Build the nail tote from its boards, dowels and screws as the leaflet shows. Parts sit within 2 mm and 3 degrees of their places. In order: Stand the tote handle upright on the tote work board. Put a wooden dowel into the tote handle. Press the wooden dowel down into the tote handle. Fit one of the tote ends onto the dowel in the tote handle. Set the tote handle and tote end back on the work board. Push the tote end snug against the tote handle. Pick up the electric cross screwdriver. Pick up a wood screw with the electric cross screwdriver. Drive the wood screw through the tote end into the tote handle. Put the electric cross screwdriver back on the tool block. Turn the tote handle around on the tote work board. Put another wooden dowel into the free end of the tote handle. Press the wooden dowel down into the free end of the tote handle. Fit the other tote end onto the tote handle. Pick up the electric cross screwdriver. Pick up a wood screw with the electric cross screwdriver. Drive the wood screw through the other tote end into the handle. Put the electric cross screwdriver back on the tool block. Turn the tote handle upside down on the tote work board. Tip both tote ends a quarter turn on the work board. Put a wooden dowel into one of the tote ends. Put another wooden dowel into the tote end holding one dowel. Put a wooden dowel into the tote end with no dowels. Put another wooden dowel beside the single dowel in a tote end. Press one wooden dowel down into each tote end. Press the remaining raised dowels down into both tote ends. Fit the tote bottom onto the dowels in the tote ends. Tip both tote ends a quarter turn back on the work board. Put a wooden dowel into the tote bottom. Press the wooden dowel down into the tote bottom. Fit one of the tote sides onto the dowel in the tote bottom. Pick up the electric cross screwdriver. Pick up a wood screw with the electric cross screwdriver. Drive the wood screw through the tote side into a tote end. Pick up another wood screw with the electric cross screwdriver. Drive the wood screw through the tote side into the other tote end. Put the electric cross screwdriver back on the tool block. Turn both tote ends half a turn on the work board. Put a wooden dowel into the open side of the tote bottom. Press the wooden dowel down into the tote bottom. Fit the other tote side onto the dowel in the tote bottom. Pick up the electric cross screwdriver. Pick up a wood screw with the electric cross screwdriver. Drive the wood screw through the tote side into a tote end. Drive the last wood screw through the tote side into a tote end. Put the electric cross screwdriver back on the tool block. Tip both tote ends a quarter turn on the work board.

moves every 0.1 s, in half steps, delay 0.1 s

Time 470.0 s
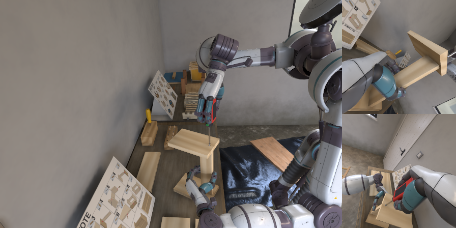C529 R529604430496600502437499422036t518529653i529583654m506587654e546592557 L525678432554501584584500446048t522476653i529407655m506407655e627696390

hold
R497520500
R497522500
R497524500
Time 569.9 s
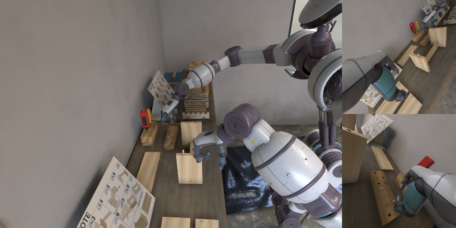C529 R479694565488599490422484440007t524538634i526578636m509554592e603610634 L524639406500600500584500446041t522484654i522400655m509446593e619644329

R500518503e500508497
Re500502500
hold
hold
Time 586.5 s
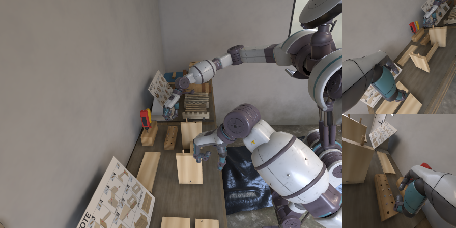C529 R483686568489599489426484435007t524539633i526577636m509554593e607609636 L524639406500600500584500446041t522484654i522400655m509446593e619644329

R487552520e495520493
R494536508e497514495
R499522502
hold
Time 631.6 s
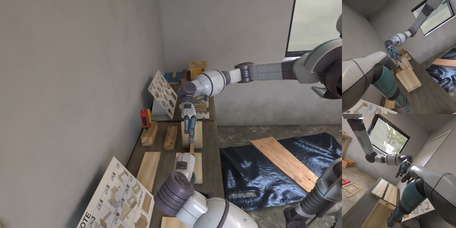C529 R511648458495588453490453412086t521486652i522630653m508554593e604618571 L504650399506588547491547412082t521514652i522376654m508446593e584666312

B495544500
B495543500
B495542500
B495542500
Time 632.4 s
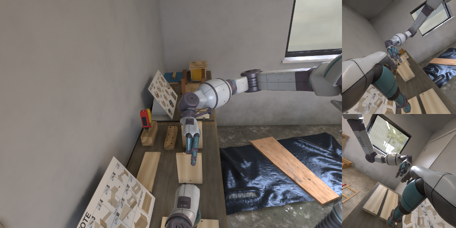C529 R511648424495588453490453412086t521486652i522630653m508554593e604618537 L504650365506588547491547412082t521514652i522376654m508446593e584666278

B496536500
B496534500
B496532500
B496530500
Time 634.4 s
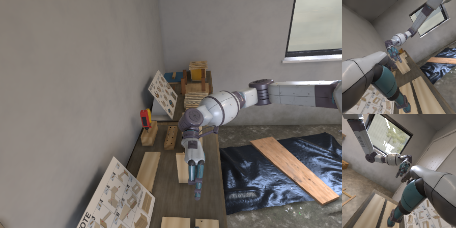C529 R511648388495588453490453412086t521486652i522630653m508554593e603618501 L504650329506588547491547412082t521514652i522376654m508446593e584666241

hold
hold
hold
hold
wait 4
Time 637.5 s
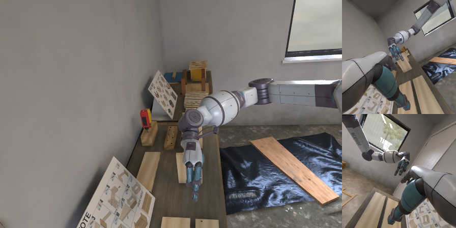C529 R509651389498590456481457412076t522492653i522624655m508554593e603617501 L503652328507588547501547412072t522508653i522384656m508446593e586667241

R473542517519538469500t500510500i500490500 L472546493500456474500t499489500i499508500
R475542518517540473500t500510500i500490500e487466503 L469548493500454474500t500489500i500510500
R475544518513542474500t500510500i500489500e490468502 L469548493500454474500t500489500i500511500
R474544520512542476500t500510500i500489500 L471548492500454474500t500489500i500503500
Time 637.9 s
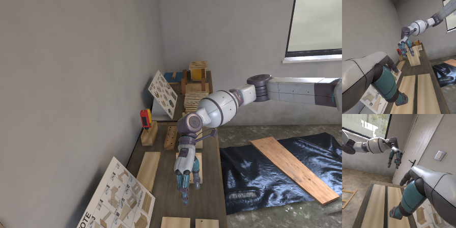C529 R505660393508594466451474417056t522505654i522610655m508554593e601611501 L497662327509587549534543417053t521494653i521394655m508446593e592671239

R474542520510544478500t500509500i500495500 L469546493500454474500t500492500i500503500
R475542521511546480500t500502500i500496500 L471550492500454474500t500497500i500502500
R477544520508546483500t500502500 L469548493500454474500t500502500i500500499
R477542520506546487500t500499500 L469546493499454476500t501492499i501510499m500500498
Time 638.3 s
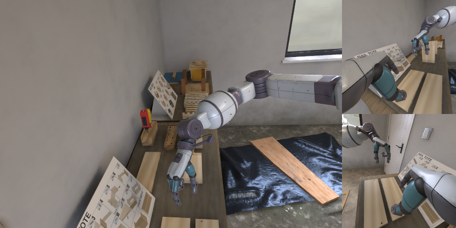C529 R500669397514594469425490434041t522516654i522600655m508554593e599607501 L491671325510585552566534432040t521484653i521400655m508446593e598675239

R479544519502546488500t500504500i500495500m500500498 L471546495499454476500t500499500i500501500m500499500
R481544521500548490500t500501500i500499500m500500501 L471548495500454474500t500495500i500505500
R481542521501548493500t500502500i500498500m500500501e505502504 L471548495500454474500t500502500i500496500m500500501
R479542519498548496500i500502500m500500501e506510502 L471548495499456476500i500498500
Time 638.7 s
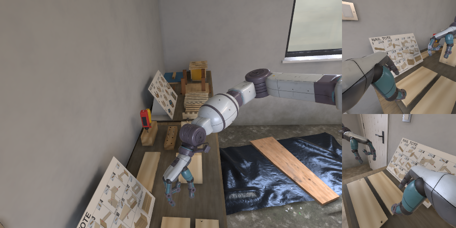C529 R495677401513593466408499461038t522517654i522596655m508555592e599606501 L485681324509583555588519456036t522481653i522404655m508445592e602678241

R479542519496546499500e512522502 L472548493499458476500t500502500
R482542519493544499500 L478550495498466480500
R484542520492542501500 L484550497498474486500
R487548516493534502500 L493546499498486493500
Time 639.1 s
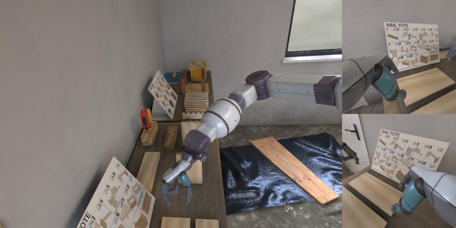C529 R490685405504592460400501492038t522517654i522598655m508555593e601610501 L479690323507582557598503482038t521482653i522402655m508446593e603681246

R492550509496526502500 L497532500
R495542503499514502500 L498516499
R499532502
R500516500
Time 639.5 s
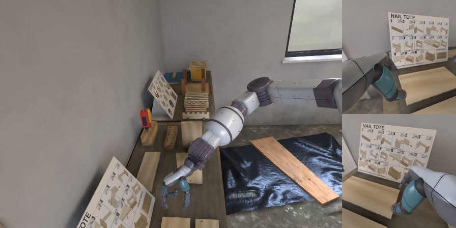C529 R488694407496590456401501511038t522517654i522598655m508555593e603618500 L478697323507582557599500488038t521482653i522402655m508446593e604683248

hold
R500500500
hold
hold
hold
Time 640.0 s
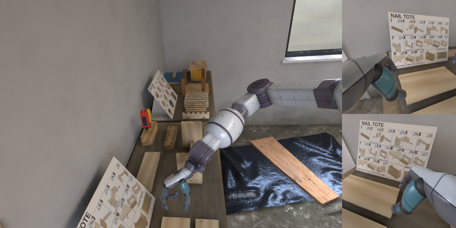C529 R488696407495590457401500511038t522517654i522598655m508555593e603619500 L479698323507582557599500488038t521482653i522402655m508446593e604683248

hold
R500498500 L499496502
R500496500
hold
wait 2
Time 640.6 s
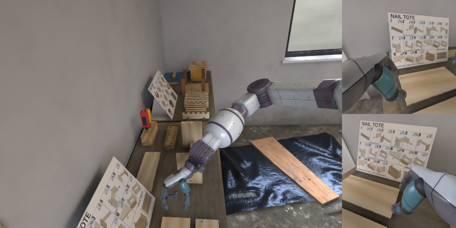C529 R488696407495590457401500511038t522517654i522598655m508555593e603619500 L478697323507582557599500488038t521482653i522402655m508446593e604683248

R497512503 L500512500
R497526507500502500500e498504499 L500524500
R498542512 L502540501
R498544512 L499544502
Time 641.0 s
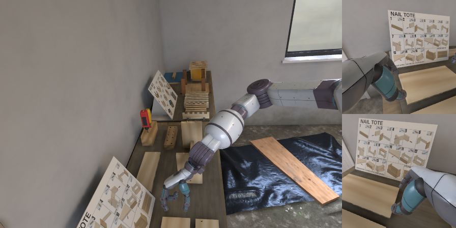C529 R488699408495590457401500512038t522517654i522598655m508555593e603620500 L478700323507582557599500488038t521482653i522402655m508446593e604683248

R498542509 L499540502
R499536504 L500534500
R501526498 L500524503
R499518494 L501518506
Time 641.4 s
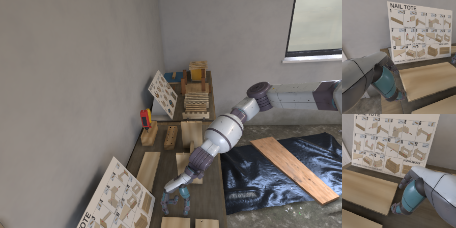C529 R487707410495590457401500512038t522517654i522598655m508555593e603623498 L478708323507582557599500488038t521482653i522402655m508446593e606685250

R500510490 L501508508
R499506489 L502504510
R500500490 L501500508
R499500492 L501500508
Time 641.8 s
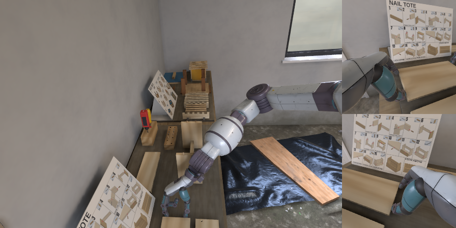C529 R487709408495590457401500512039t521517654i522598655m508555593e602625497 L478710325506582557599500488038t521482653i521402654m508446593e607686251

hold
R499500494
Lt502500500
Rt502500499
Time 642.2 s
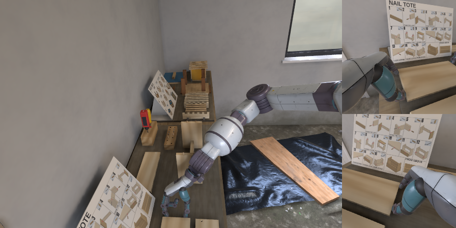C529 R487709408495590457401500512039t520517654i521598655m508555593e602625497 L478710325506582557599500489038t520482653i521402654m508446593e607686251

Li501499500
R499500492t503500499 L502500510t503500500
R498500486 L503500515
R499500482 L502500520i501499501
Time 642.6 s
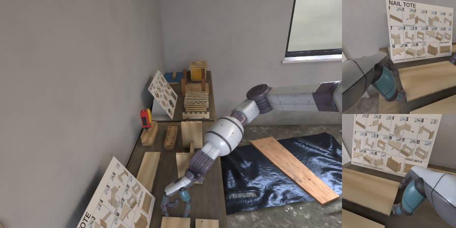C529 R487709408495590457401500512039t520517652i521598655m508555593e602626497 L479710325506582556599500489038t520482653i521402654m508446593e607686251

R499500479t504501501 L502500522t504500501
R499500476 L504500524
Rt505500501 L504502524t506501501
R500500474t506500501 L504502524t507502500i502501500
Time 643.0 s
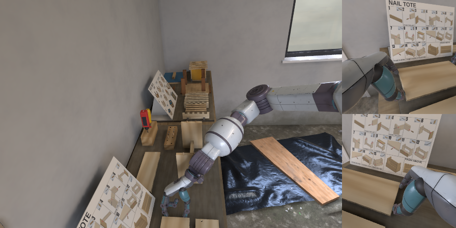C529 R487709408494591458401500514038t518518653i521599654m508555593e602626497 L478709325506583556599500490037t518480653i521400655m508446593e606686252

Rt507500501i501499500
Rt508500501i502498500 Lt508503501
Li502502500
Rt509499501 Lt509503501
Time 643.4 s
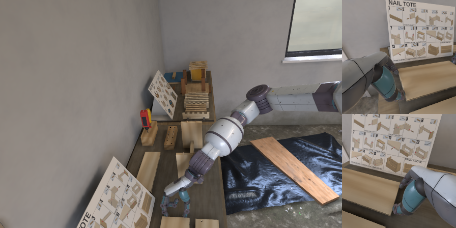C529 R487709408495591459401500514038t518518653i521599654m508555593e602626497 L478709325506583555600500490037t518481653i521401655m508446593e606686252

Rt510499501 Lt510503500
Rt511499501 Lt510503500
R500496474i502497501 L506496525t511503500
R500486474t511499501 L507488523t511503501
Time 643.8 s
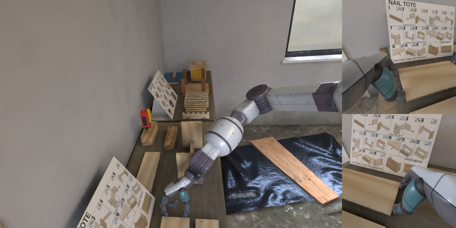C529 R487709408495591459401501513038t518518653i521599654m508555593e602626497 L478709325506583555599500490038t519482653i521401654m508446593e606686252

R500472474t512499500 L505474522t512503501i503501501
R500458474t513499500 L505464522t512502501
R502450476t514499500i503497500 L507452523
R503442474 L510448523
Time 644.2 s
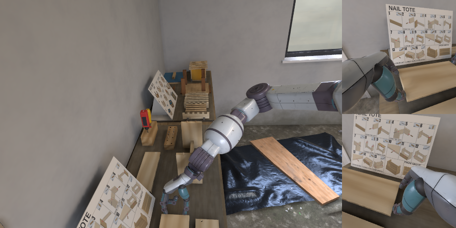C529 R487703408494591459401500514038t518518653i521599655m508554593e602624498 L478704325505583555599500490038t519483653i521402655m508446593e605685251

R506430474t515499500e495468509 L511434522t513502501
R507418472e497462510 L514424521i503500500
R510410472t516500500e498460512 L515414523
R511408473e498462512 L515412523t514502500
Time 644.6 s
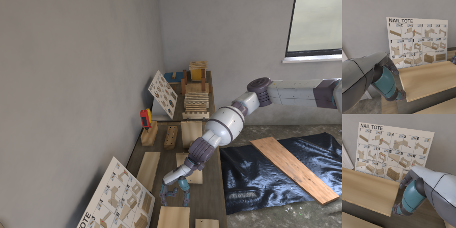C529 R488690408494591459401500513039t518517653i521598655m508554593e603618500 L479690325505583555599500490038t520483654i521403655m508446593e603683249

R513406474t517501500i503498500 L515410523t514501500
R511406473 L517410524
R513404474 L519410521t515501500
R514406473 L522412520i503499500
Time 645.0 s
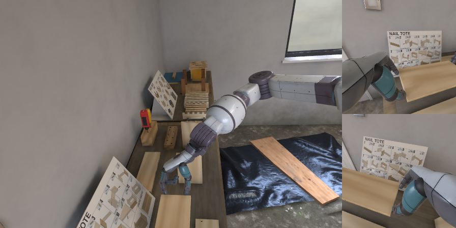C529 R490672407494591459401500513039t519517653i521598654m508554593e605610504 L481672325505583555599500490038t520483653i521402654m508446593e598679246

R518410474t517502500e499464507 L524414522
R520416472e499464507 L525420520t516501500i504499501
R517434473i504498500 L522438520
R513456474t517502501 L517460521
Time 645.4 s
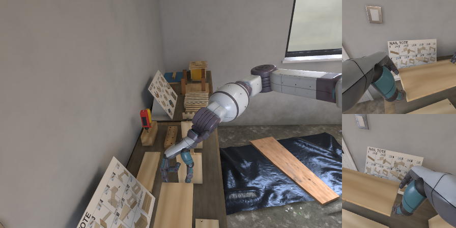C529 R493655407494591459401500513039t519517653i521598654m508554593e606603506 L485655325505583555599501490038t520483653i521402654m508446593e592674244

R507478475 L512482523
Rt517502501i504498501 L507494523504502498500
hold
Rt517502500
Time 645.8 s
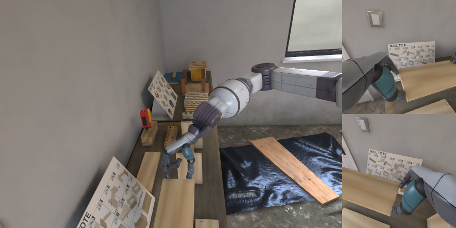C529 R494651407495591459401500513038t519518653i521599654m508554593e607601507 L485651324505583555599501490038t520482653i521402655m508446593e590672243

Ri504497501
hold
Lt516501501 B500499500
B500497500
Ri505496500 Li505500501 B501495500
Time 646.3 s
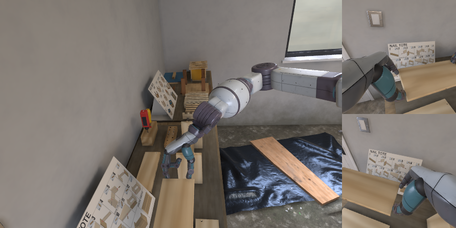C529 R494651407495591459401500513038t519518653i521599655m508554593e607601507 L485651324506583555599500490038t520482653i521402655m508446593e590672243

B501492500
Rt518501500 B502488500
B502485500
B502482500
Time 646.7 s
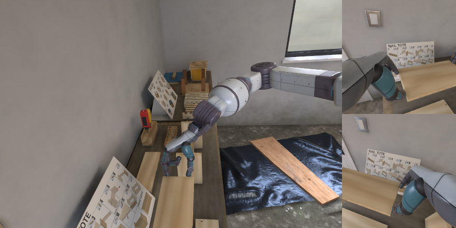C529 R494651410495591459401500513038t519518653i521599655m508554593e607601510 L485651328506583555599500490037t520482653i521402655m508446593e590672246

Lt517502500 B502480500
B502477500
Ri505496500 B503474500
B503472500
